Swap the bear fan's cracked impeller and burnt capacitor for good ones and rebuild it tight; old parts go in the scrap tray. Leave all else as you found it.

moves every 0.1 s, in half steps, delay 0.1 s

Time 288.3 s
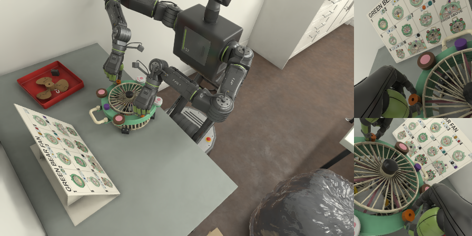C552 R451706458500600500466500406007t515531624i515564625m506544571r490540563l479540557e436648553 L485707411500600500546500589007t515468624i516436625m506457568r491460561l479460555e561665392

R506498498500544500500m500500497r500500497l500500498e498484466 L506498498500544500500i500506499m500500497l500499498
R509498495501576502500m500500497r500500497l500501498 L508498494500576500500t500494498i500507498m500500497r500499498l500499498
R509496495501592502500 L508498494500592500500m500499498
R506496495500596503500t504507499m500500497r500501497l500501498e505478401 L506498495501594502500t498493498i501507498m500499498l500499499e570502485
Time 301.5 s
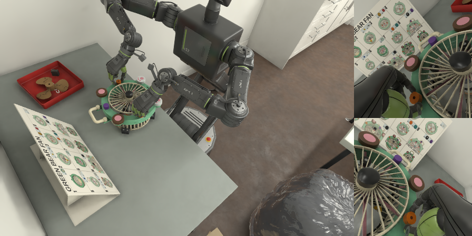C552 R452707457500600501430500429015t513525624i516566626m506544572r490540564l479539557e435644540 L485707410500600501579500561010t517469623i516431625m507457569r490460561l478460555e574665388

R501496502499446498500t502505500i500494500m500500502 L503498500500446500500t499494499m500500498r500499499l500499499
R501498502498524501500t501503499i501496498r500501500 L502498499500522500500r500500497l501499498
R504498499500576500500t500507498i501492497m500500498r500501498l501500498e498480437 L504498499500576500500i500506499m500500497r500500497l501499498e559498481
R505498496501594502500t500508498i501491497m500500497r500500497 L506498498500594500500t501494499m500500497r500500497l501499498
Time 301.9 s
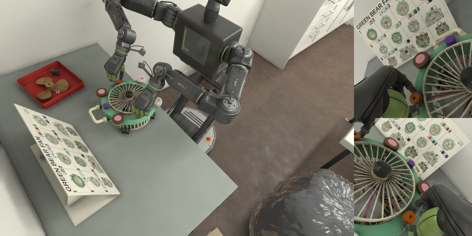C552 R452707457500600500441500420010t514528624i516563626m506544574r490540566l478539559e435647548 L485707410500600501569500572007t515468624i516433625m506457569r490460561l479460555e567665390

R503496498500596503500t501509498m500500497r500500497l501500497 L503498500498596501500i500507499m500500497
R503496500500594503500t503509498m500500497r500500497e512484403 L501498502498594501500m500500497r500499497l500500498
R503496500500574503500t502505499i501495499m500500499r500500499l500500499 L501498502500574503500t500497499i501504499m500500499r500500499l500500499
R502494499501538502500t501500500i500499500m500500501r500500501l500500501 L501498502501538502500t500499500i501500500m500500502r500500501l500500501
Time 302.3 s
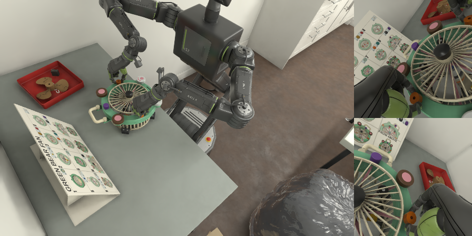C552 R452707457500600500403500475010t512528624i515562625m506544570r490540562l479539556e436643530 L485707410501600499599499512007t516467624i515433625m506457565r491459558l479459553e580666387

R502496499500492500500t501498500i500502500r500500502 L501498502501492502500t500501500i500498500m500500502
R503498500500448500500t501497500i500503499 L501498504500448500500
R501498504500420497500e490508580 L501498504500420500500i500499500e465488505
R500498503500408497500i500503500m500500501l500500501 L500498503500408500500
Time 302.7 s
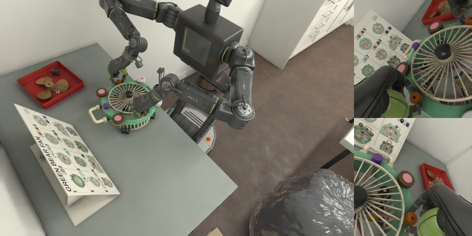C552 R452707457499600500408500460013t512526624i516565625m506544572r490540564l479539557e436643529 L486708410500600500596500528010t516469624i515431625m506457567r491459559l479459554e580666387

R500498503500406497500t503505500i500497500m500500503r500500502l500500503 L500498500500406500500t499497500m500500507r500501507l500502506
R501500502500404497500i500497500e500522587 L502498499499406498500
R501500502499436498500i500496500 L502498499499436498500
R500498500497506500500t501501500i500499500 L502498499499506498500i500504499r499499501l500500501
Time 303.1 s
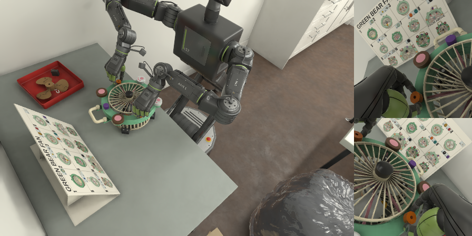C552 R452707457500600501453501411011t515528624i516564625m507544574r490540566l479539560e435646548 L485707410500600500558500581009t515468624i515430625m506457573r491460566l479461559e567665390

R502498499498568501500t499505499i500496499m500500498r500500499l500500499 L503498498500566500500t501494498i500508498m500499498r500500498l500500497e555494482
R505498496500592503500t500508498i501492498m500500497r500500497l501500497e501476415 L506498498500592500500t501493498m500500497r500500497l501500497
R506496498500596503500i501493498m500500497 L504498499498596501500i501508499m500500497r500500497
R502496499500594503500t504509498i501492498m500500497r500500497l501500497 L502498499500594503500m500500497r500500497l501499497
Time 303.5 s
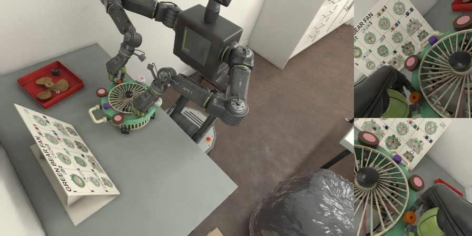C552 R452707457500600500418500442010t512528624i515563625m507544572r490540564l479539558e435644541 L486708410501600500588499547007t516467624i515432625m507457571r490460564l479461557e574664388

R502496499501580502500t503506499i501495499r500500499l500500499e514488415 L500496500500582503500t499496499i501505499m500500498r500500499l500500499
R503496498501544502500t501501500i500499500m500500501r500500501l500500501 L500496500501546502500t500499500i500500499m500500501r500500501l500500501
R502496499500502500500t500498500i500502500 L501496502501502502500t500501500i499497500
R501496502499456498500t501497500i500503500 L502498503500456500500m500500502
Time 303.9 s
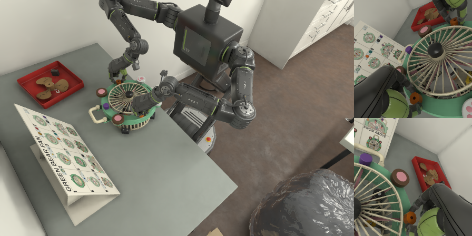C552 R452707457500600500401500483011t511528624i516564626m507544571r491540563l479539557e437642525 L485708410500600500600500503009t516468625i515433625m507457570r490460563l479461557e581666386

R501498502500424497500t501498500 L502498503500424500500i500499500
R501500504502410499500e490514590 L501498504500410500500
R501500504499406498500t503506500i500495500m500499502r499500502l500500502 L500498503500404500500t499496500i500504500m500500503r500500502l500500502
R501500502499404498500i500495500 L500498500499404498500i500499500
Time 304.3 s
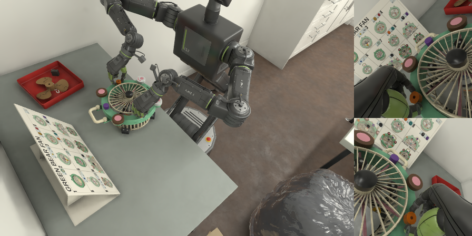C552 R452707457500600501425500434015t512525624i516566625m507544572r491540564l479539558e435644538 L486708410500600501583500556010t516469624i515430625m507457571r490460564l479461557e576665387

R501500502499414498500t502501500i500495500r500500502e504516569 L500498500499414498500t499498500e426494526
R500498500499448498500t500503499i500496499 L502498499497448500500t501497499i501503500
Rt500507498i501492497m500500498r500501498l500500498 Lt502493498i501508499m500500497r500500498l500500498
Rt500510498i501492497m500500497r500500497 L503498498500496500500t502492497i501508498r500500497l501500497
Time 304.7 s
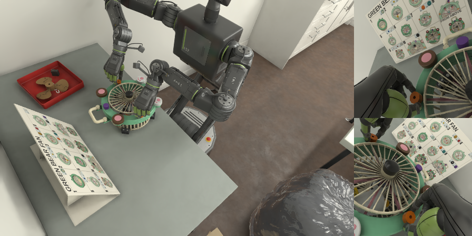C552 R452707457499600500465500406010t515528624i515563626m507543574r490540566l479539560e436647552 L485707411500600500547500588008t514467625i515431625m507457574r490460566l479461559e563664392

Ri501492498m500500497r500500497l501500497 Lt501491497i500508498m500500497
Rm500500497r500500497 L503498500t501490497m500500497r500500497l501499498
R503496500500508500500t500509498m500500497r500500497l501501498 L503498500500510500500i501506499m500500497r500500497l500500498
R503498500500542500500m500500497r500500497l500500498 L502498499500544500500m500500497l500500498
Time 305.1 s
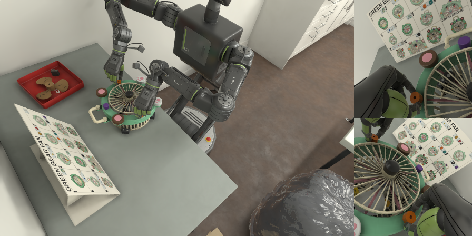C552 R452707457500600500465500406009t515529624i515563626m507543570r490540562l479539556e436647552 L485708410500600500547500588007t514467624i515433625m507457569r490460562l479460556e562664392

R503498500501578502500 L500498497500576500500t501491498i501507499m500500497r500500497l500500498
R504496499500594503500i501491497m500500497r500500497l500500498e499478416 L500498497500592500500e572502478
R503498498500596503500 L502498499501596502500m500500497r500499497l500499498
R502496499501594504500m500500497r500501498l500501498 L502496499501594502500
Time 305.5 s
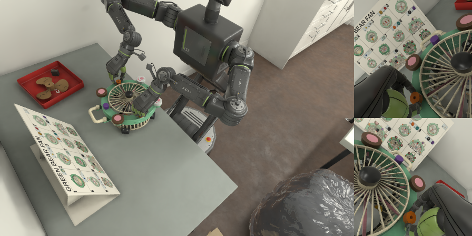C552 R452707457500600500420500440009t512529624i515563625m507543567r490540559l479540554e435645542 L485708410501600500587499549007t515467624i515433625m507457566r491460559l479460553e573664388

R502496499502584503500t502507498i501494498e515484406 L500496500500584503500t500493498i501505499
R502496499501552502500t501502500i500498500m500500501r500500501l501500500 L500498500500552503500t500498499i500502499m500500501r500500501l500500501
R503496500500512500500t501499500i500501500l500499501 L501498502500512503500t500501500i500499500r500501501l500501501
R501496502500464500500t502497500i500503500 L500498503500464500500t500503500i500496500r500501501
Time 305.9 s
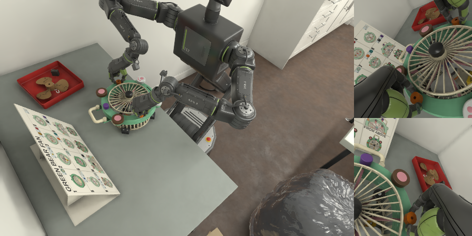C552 R452707457500600500401500484010t511528624i515563626m507543565r490540558l479540553e437642525 L485708410500600500600500503008t515468624i515433625m507457565r491459558l478459553e581666387

R501498502500428500500t502497500i500504500 L500498503502428499500m500500501
R501500504500412497500i500503500e490514590 L501498504500412500500i500498500e455488508
R501500504500406497500t503506500i500495500m499500508r500500507l501500506 L500498503499406498500t500494500i500504500m499500509r499499508l501501507
R500498503499404498500i500495500 L501498502499404498500t500494500
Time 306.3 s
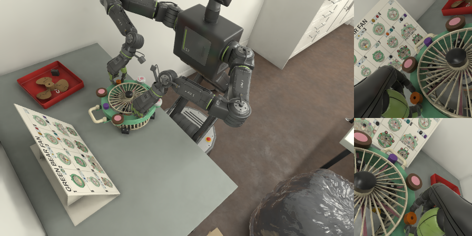C552 R452707457500600501423500437015t513525624i515567626m507543567r491540559l478539554e436644537 L485708410500600501585500552012t515471625i515430625m507457566r491460559l478460553e576664387

R501498502499414498500t502503500i500494500l500500505e503516572 L500498500499414498500i500504500l500500505
R500498500499478498500t500504499i501496499l500500501 L502498499497476500500t501498499i500501500
R502498499500550500500t499507498i501492497m500500498r499500498l500500498 L502498499498548501500t502493498i500505499m500500499r500500499l500500499
R506498498501586502500t499509498i501491497m500500497r500500497 L505498496500586500500t503489497i501508498m500500497r500500497l501500497e568500479
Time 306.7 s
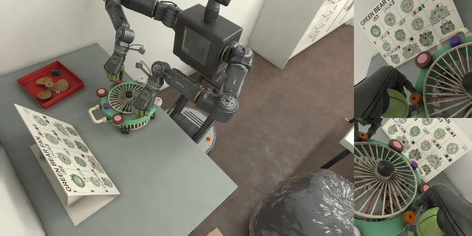C552 R452707457500600500448501414010t515528625i516563626m506543574r490540566l479539559e436646550 L485707410500600500562500578009t514468625i515432625m506457574r490459566l479461560e565664391

R503496498500596503500t500510498m500500497r500500497l501500497 L505498496500596500500t501489497i501508498
R502496499500594503500t503510498m500500497r500500497e509480403 L503498498498594501500t499490497m500500497r500500497l501500497
R502496499500590503500t503509498i501493498 L503498500500588503500t498492498i501507499
R502496499500560503500t501504499i500497499m500500499r499500500 L502496499501558502500t499497499i500503499m500500499r500500499l500499500
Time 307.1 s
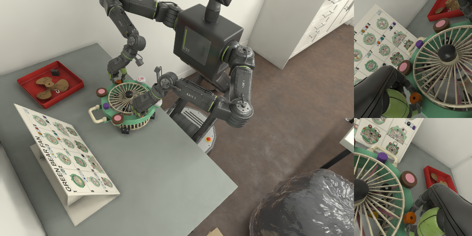C552 R452707457500600500406500467010t512528624i515562625m506544570r490540562l479539556e436643532 L485708410501600499598499521007t516467625i515433625m506457571r490460563l479461556e578665387

R502496499501520502500t500499500i500501500m500500502r500500502l499500501 L500496500501520502500t501501500i500499500m500500502r500500502l500500501
R501496502500474500500t501497500i500503500 L501498502500474500500t501503500i500497500m500500502r500500502
R501498502500434500500t502497500i500504500l500500501e490504564 L501498502500434500500t500503500i500496500e478486502
R501500504500414497500t501498500 L501498504500414500500t500502500
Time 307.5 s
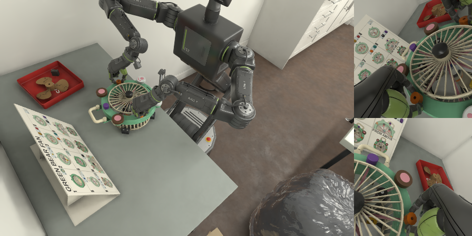C552 R452707457500600500405500469013t512526624i515564625m506544572r490540563l478539557e437642527 L485708410500600500598500519010t517470625i515431625m506457572r490460564l479461557e581665387

R501498504500408497500t503505500i500498500m500500503r500500503l501500503 L501498504500408500500t499498500i500502500m500500502r500500502l500500503
R500498503499406498500t503507500i500496500e498520591 L500498503500406500500t499494499i500504500
R501500502499406498500t502504500i500495500m500500502 L500498500499408498500i500504500l500500502
R500498500499462498500i500499499 L502498499499462498500t499499500i500505500
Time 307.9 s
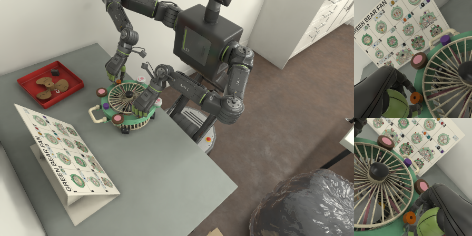C552 R452707457499600501446500416011t515527625i515564626m506544574r490540566l479539560e435646546 L485707410499600501564500576009t515468625i515432625m506457573r490460566l479461560e570663389

R500498500500536500500t500506498i501495498m500500499r500500499l500500499 L500500500499536498500i500505500
R506498498501582502500t500508498i501494498m500500497r500500497l500500497e498480430 L503500498500582500500t501496499i500503499e565500479
R505498496500596503500 L506498498500596500500t501490497i501506498m500500498r500500498l500500498
R503496498500596503500t503508498i501493498m500500497r500500497l501500497e508478401 L506498501500596500500t500489497i501507498m500500497r500500497l501500497
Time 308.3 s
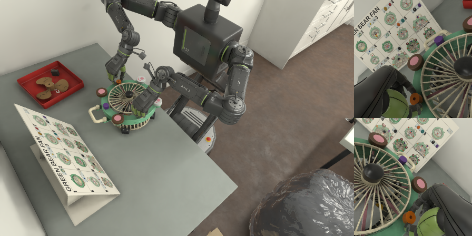C552 R452707457500600501425501434010t512528624i516563625m506544573r490540564l479539558e435645543 L485708410500600500583500555008t516469625i515434625m506457574r490460566l479461560e572663388

R502496499500592503500m500500498 L503498500501592502500r500500498l501500498
R502496499500568503500t502504499i500497499m500500499 L502496499500566503500t500496499i501504499m500501500l501500500
R503496498t501500500i500501500m500500501r500500501l499500501 L500496500500528503500t501501500i500499500m500500502r500500502l500500502
R502496499500482500500t501498500i500503500 L501498502501482502500t500503500i500497500
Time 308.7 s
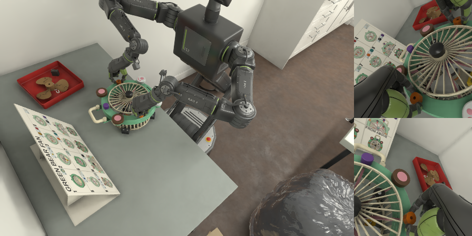C552 R452707457500600500401500484011t511528624i516563625m506544571r490540562l479539556e437642526 L485708410500600500600500503008t517468625i515433625m506457572r490460563l479461558e581665386

R501498502502440499500t501498500i500503500e493500555 L501498502502440499500t500503500i500497500
R500498503500418497500i500502500r500500501 L501498504500416500500
R500498503500408497500 L499498506500408500500t499504500i500501500m500500501
R501500504499404498500t503506500i499498500m500500503r500500503l501500503e496522598 L500498503500406500500t498494500i499505500r500500501e428488516
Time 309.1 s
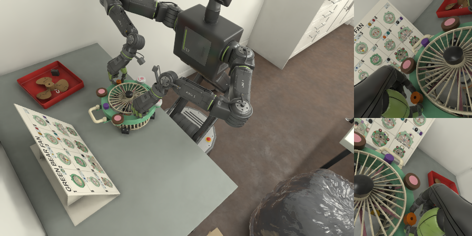C552 R452707457500600500418500442014t512525624i516566625m506544572r490540564l478539557e436643535 L485708410500600500588500547013t517471625i515430625m506457573r490460565l479461559e577664387

R500500503499406498500t502501500i499498501 L500498500499406498500t499494500i500505500
R501498502499448498500t502501500i499498501 Lt499494500i500500499
R502498499499522498500i501496500 L503500500499520498500t501497499i501503499
R506498498500576500500i501494500e498480437 L505500496500576500500t501494497i501508498m500500498r500500498l500500499
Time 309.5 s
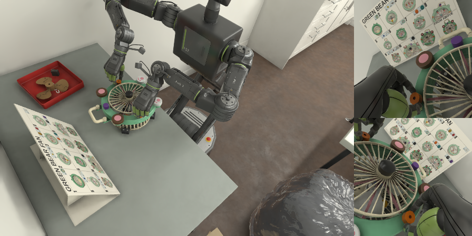C552 R451707458500600500453500412012t514527624i515564626m507544574r490540566l479539560e436647550 L485707410500600500558500582009t514468625i515432625m506457574r490460566l479461559e565663391

R506498498500594503500t501503500i501496499 L507498497500594500500t501492497i501510498m500500497r500500497l500500497
R504498499500596503500t502509499i501493498m500500498r500501498l500500498 L504498499498596501500m500500497r500500497l501500497e558502487
R501498502501594502500t502511498i501491497m500500497r500500497 L503498500500592503500m500500497r500500497
R501496502501574502500t501505499i500496499m500500499r500500499l500500499 L503496500500574503500t499496499i500505499m500500499r500500499
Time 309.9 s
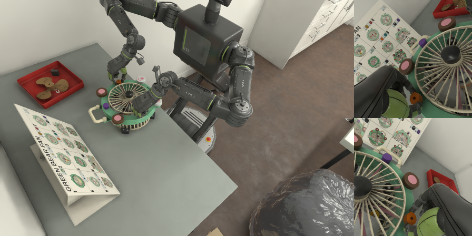C552 R452707457500600500408500460010t514527625i516562626m507544573r490540565l479539559e436643535 L485708410501600500596499527007t517468624i515434625m507457571r490460563l479461557e577663387

R503496500501538502500t500499500i500500501m500500502r500500502l500500501 L501496502501538502500t500499500i501500500m500500501r500500501l499500501
R501498502501492502500t500496500i500503500m500500502r500500502l500500502 L501496502500492500500t500502500i500498500m500500502r500500502e496510501
R500498503500446500500t501494500i500504500e493500552 L501498502500446500500i500498500e483516504
R501500504500416497500 L501498504500416500500
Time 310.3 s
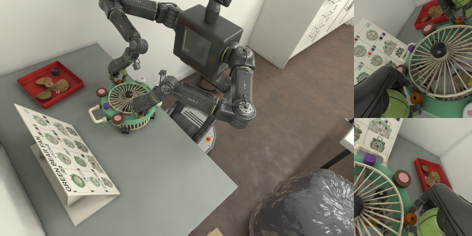C552 R452707457500600500403500474014t514525625i516563626m507544574r491540566l479539560e437643526 L485708409500600500599500513010t517470624i515432625m507457571r490460564l478461557e581665386

R501498504500406497500t501500500i499506500 L500496503500406500500
R500502503499406498500t501508500i500493500e497522592 L500500503500406500500t498496500i500504500m499500503r500500502l501500502
R501500502499406498500i500493500 L500500500500406500500i500499500
R503498500499440498500t500507499i501492499 L502498499499440498500i500499500
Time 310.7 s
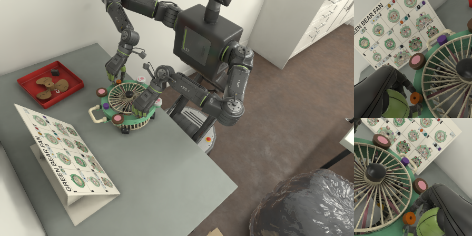C552 R452707457500600501442500418013t515526625i515564626m507544574r491540566l479539560e435645545 L485708410499600500568500573009t515469624i515432625m506457573r490460565l479461558e571666389

R500500500499514498500t500502499i501495499 L503498500499514498500t500497499i500503499m500499500
R502500499500572500500t499506498i501491497m500499499r500500499l500500499e498484443 L503498498499572498500t501493498i501509499m500500497r500500498l500500498e556498481
R506498498500594503500t500511497i502488496m500500497r500500497l501500497 L505498496500594500500i501509498r500500497
R504498499501596504500i501489497 L504498499500596500500t500492497m500500497r500500497l501500497
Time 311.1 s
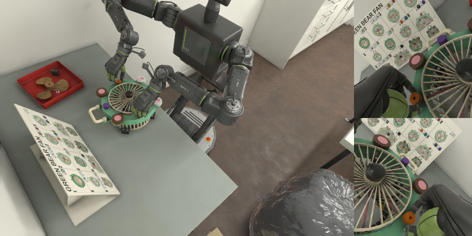C552 R452707457500600500429500430010t514527624i515561626m507544574r491540566l479539559e435645545 L485708410501600500580500560008t516468624i515433625m506457572r490460565l479461558e570666389

R503496500500594503500t503511498m500500497r500500497l501500497e513482400 L503498500501594502500t500491497i501508498m500500497r500500497
R502496499501578502500t503506499i501494499m500500499r500500499l500500499 L501496502500578503500t499495499i500505499m500500499r500500499l500500499
R502496499501540502500t501501500i501499500m500500501r500500501l500500501 L501496502500542503500t500499500i500501500m500500501r500500501l500500501
R502496499500498500500t500498500i500502500m500500502r500500502 L501496502501498502500t500502500i500498500m500500502
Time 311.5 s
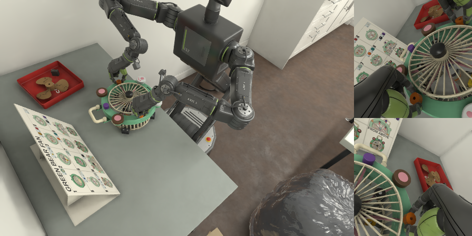C552 R452707457500600500402500483010t512527624i516561626m507544571r491540563l479539557e437642526 L485708410500600499600500504008t515469624i515433625m506457570r490460562l479461556e580667387

R503498500500452500500t501496500i500504499 L501498502500452500500t500502500i500498500l500500501e490488500
R501498502500422497500t501496500i499504499l500500501 L501498502500422500500
R501498504500410497500e489514596 L501498504500410500500t500502500
R501498504499406498500t502508500i500495500m499500502r499500502l500500502 L498498504500406500500t500495500i500504500m500500503r500500503l500500502
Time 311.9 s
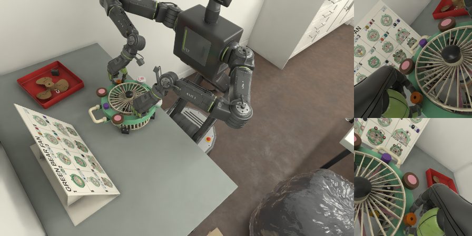C552 R452707457500600501415501447016t513523624i515565625m507544573r491540564l479539558e436643534 L485708410500600500591500542011t516470624i515431625m506457571r490460563l479461557e578666387

R501500502499404498500t502508500i500495500 L498500501500406500500t500495500
R501500502499428498500t502507500i501495500l500500501e503514559 L502500499499428498500i500499500l500500502
R500498500499500498500t501503499 L503498500499500498500t500497499i500502499r500499500
R502498499500564500500t499507498i501493498m500500498r500501498l500500498 L504498499499564498500t501493497i500507498m500500497r500500497l500500498
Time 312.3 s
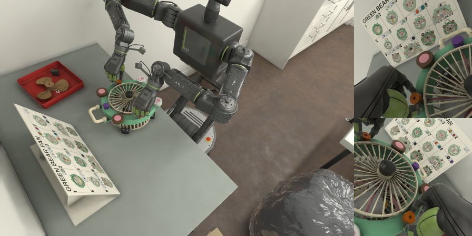C552 R452707458500600500456500410011t516527625i516562626m506544575r490540566l479539560e436647550 L485708410500600500555500583009t515469625i515432625m506457574r490460566l479461559e565665391

R506498498500592503500t499510497i501490496m500500497r500500497 L506500495500592500500t501493497i501508498l501500497e571502479
R504498499500596503500i501491497l501500497 L504498499500598500500t499492498i501508499m500500497r500500497e566502483
R502496499500592503500t503511498m500500497r500500497e511480402 L503498500500594500500m500500497r500500497l501499497
R502496499500584503500t505511498i501491498m500500497r500500497l501501497 L503498500501584502500m500500497r500500497
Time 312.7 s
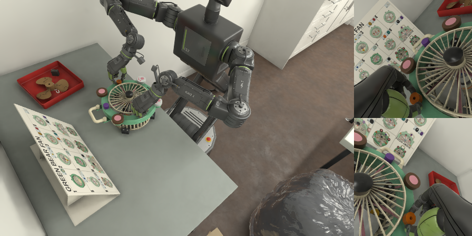C552 R452707457500600500410500456010t512527624i516561625m506544572r490540563l479539557e436644536 L485708410501600500595499532008t516468624i515433625m506457571r491460563l479461557e576666387

R503496498501550502500m500500497r500500497 L502496499501550504500m500500497r500500497l500500498
Rm500500497r500500497l500500498 Lm500500497r500500497l500500498
R502496499500502500500m500500497r500501497l500500498
Li501507498m500500497r499499498l500499498
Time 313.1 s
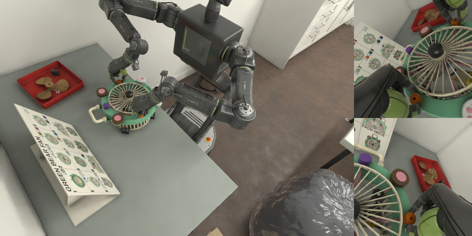C552 R452707457500600500401500485010t512527624i515561626m506544568r490540560l479540554e437642525 L485708410500600500600500502008t515468624i515434625m506457567r491460559l479460553e581667387

Rt504508498i501494498r500500499 Lt500494499i501505499m500500498r500499499
R503496498t501502500i500498500m500500501r500499501l500500501 Lt500498500i500501500m500500501r500500501l500500501
R504496499500490500500t500499500i500501500 L500498500500490500500t500501500i500499500
R504498499500456500500t500497500i500503500r500500501 L501500502500458497500t500503500i500497500
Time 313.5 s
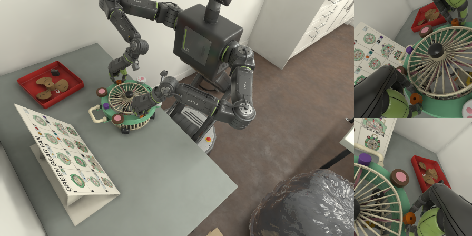C552 R452707457500600500401500484011t512527625i515562626m506544567r490540559l478540554e437642524 L485708410499600500600501503009t516469625i515433626m506457566r491460559l479460553e581667387

R503500500500424497500t500495499i499506499m500500501r500500501e489506576 L502500503500426497500i500497500
R501500504500410497500t502496500i500507499m500499503r500500502l500500502 L501498504500410500500
R501498504499406498500t503507500i500495500m500499506r500501506l501499505 L500496503500408500500t500493500i500505500m500500508r500500507l500501506
R500500503499406498500t503506500i500495500e500520590 L501498502499406498500t500493500e425490522
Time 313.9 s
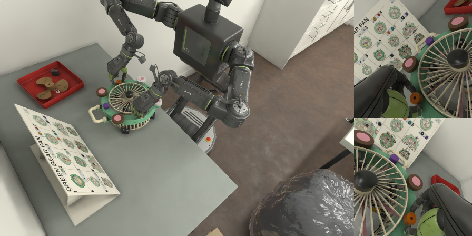C552 R452707457500600501424500435018t513523624i515568625m506544570r490540561l478540555e435644537 L485708410500600501584500555013t515471625i515431626m506457567r491460560l479460554e576666387

R498498501499418498500t502507500i500494500 L500498500499418498500t500494500i500506500
R501498502499484498500t501501500i501497500 L502498499497484500500t500496498i500504499m500499501r499499501
R503498500499554498500t500505499i501493499 L502500499499554498500t502491497i501508498m500500497r500500498l501500498
R506498498501588502500t500510498i502489497m500500497r500500497l500500497e499480422 L506498498500588500500t502490496i501508497r500500497e569500478
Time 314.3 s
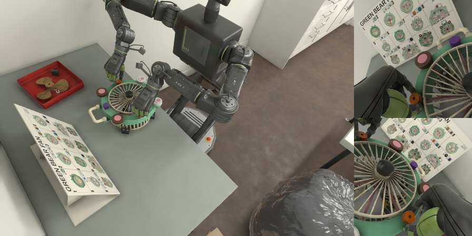C552 R452707458500600500447500415011t515527625i516563626m506543574r490541566l479539559e436647550 L485708410500600500564500577008t515468625i515434626m507456574r490460566l478461560e565665391

R505498496501596502500 L504498499501596502500t501488497i501509498m500500497r500500497l501500497
R504498499500596503500t503511498i501489497m500500497r500500497l501500497 L503496500501596502500t500489497m500500497r500500497l501500497
R503498500500586503500t504509498i501492498m500500498r500500498e515484406 L501496502500586503500t500492498i501508498
R502496499501554502500t502503499i500497499m500499500r500500501l500500501 L500496500500554503500t500497499i501503499m500501500r500500501l500500501
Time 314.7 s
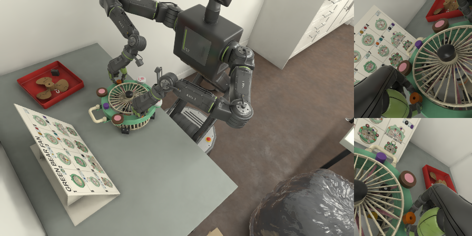C552 R452707458500600500405500469009t512528625i516561626m506544571r490540562l479539556e436643532 L485708410501600500598499519007t516467625i515434626m507456570r490460562l479461556e579666387

R502496499501516502500t500499500i500501500m500500502 L501496502501516502500t500501500i500499500m500500502
R502498499500470500500t501497500i500503500 L500496503500470500500t500502500i500496500
R503498500500432497500t501495500i500505500 L502498503500430500500t500502500
R501498504500412497500t503496500i500506500m500500501r500500501l500500501 L501498504500412500500
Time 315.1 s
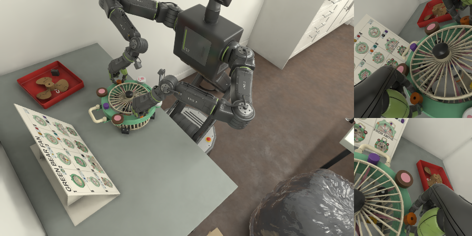C552 R452707457500600500406500467013t511525625i516563626m506544572r490540564l479539557e437642527 L485708410500600500598500520011t516470625i515432626m507457571r490460563l479461557e580666387

R500498503499406498500t504506500i500497500m500500502r500500503l500500502e493518597 L500498503500408500500t499496500i500504500m499500503r500500503l500500503e439488513
R500500503499406498500t503508500i500493500 L500498500499406498500t499494500i500505500
R501500502499412498500i500492499 L502498499499410498500t499494500i500506500m500500502l500500502
R500500500499468498500t500503499i500496499e501506530 L502498499500466500500t500496499i500503499
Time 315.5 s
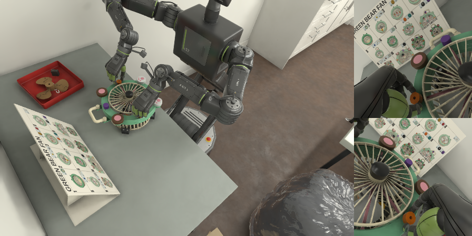C552 R452707457499600501447500415011t515527625i515563627m506544574r490540566l478539559e435646546 L485708410500600500564500577009t515468625i515432626m506457574r490460566l479461560e569664389

R500500500499542498500t499506498i501492497m500500499r500500499 L502500499500542500500t502492497i501507498m500500498r500500498l500500498
R504498499501584502500t500511497i502489497m500500497r500500497l501500497 L506500498499584498500t503490496i502509497m500500497r500500497l501500497
R504498499500596503500i501490497e504478405 L504498499498596501500i501508498m500500497e566500480
R503498500500596503500m500500497r500500497 L503498500498594501500t500491497m500500497r500500497l501500497
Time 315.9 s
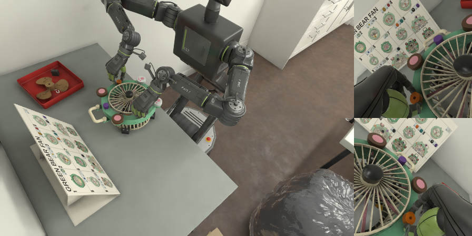C552 R452707457500600500424500435010t513527624i516561626m506544573r490540564l479539558e435645543 L485708410501600500584499554007t516467624i515433625m506457572r490460564l479461558e572665388

R503496500501590502500t503509498i501492497m500500498l500500498 L501496502501590502500t500492498i501507498
R504496499501562502500t502504499i501496499m500500499l500500499 L501496502501562502500t500496499i501503499m500500499r500500499l500500499
Rt500499500i500501500m500500501r500500501l500500501 Lt500501500i501500500m500500502r500500502l500500502
R502496499500478500500t501497500i500502500e498494517 L501496504500478500500t500502500i500497500m500500502r500500502l500500502
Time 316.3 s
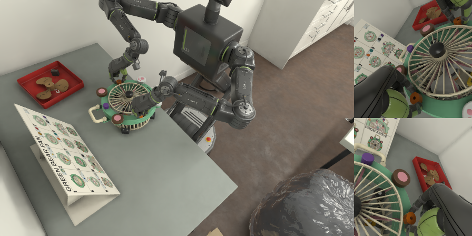C552 R452707457500600500401500484011t512527624i515562626m506544571r491540562l479539556e437643525 L485708410500600500600500503008t516468625i515433625m506457570r491460562l479461556e581666387

R501498502500436497500t501495500i500504500 L501498504500438500500t500502500
R501500504500416497500 L502498503500416500500i500498500
R500500503499408498500t502502500m500499503r499500503l500500503e492518596 L501498502500406500500t500501500i499500500m500500503r499500502l500500502
R500500503499404498500t502507500i500494500 L500498500500404500500t499495500i500504500
